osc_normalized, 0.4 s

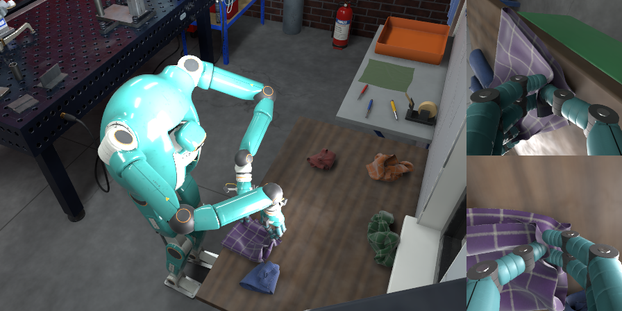R 523 -112 824, 2 5 -100, 98 -21 0, 0, tips 0 -6 142, 12 6 144, -12 7 145. L 400 -87 812, 29 -65 -71, -21 68 -70, 0, tips 0 5 142, 12 -6 144, -12 -7 145. Base. Camera 806 -933 2078, -33 63 -70, 91 42 -4

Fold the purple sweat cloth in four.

[0.016, 0.007, -0.025, 0.000, 0.000, 0.000, 1.00, 0.000, 0.000, 0.000, 0.000, 0.006, 0.010, 0.000, 0.012, 0.009, 0.001, 0.001, -0.003, 0.000, 0.000, 0.000, 1.00, 0.000, 0.018, 0.016, 0.000, -0.019, 0.013, 0.000, -0.015, 0.013, 0.000, 0.000, 0.000]
